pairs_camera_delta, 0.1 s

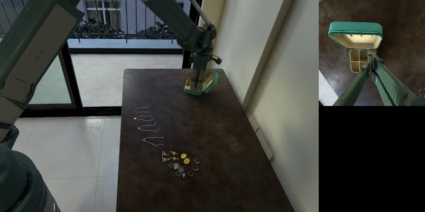R 198 -109 1249, -5 74 67, -26 64 -72, 0. Camera 806, 5 -73 -68

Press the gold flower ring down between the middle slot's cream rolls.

position x=+0 y=-6 z=-5 rotation rx=+0.0 ry=+0.0 rz=-0.1 grip=+40
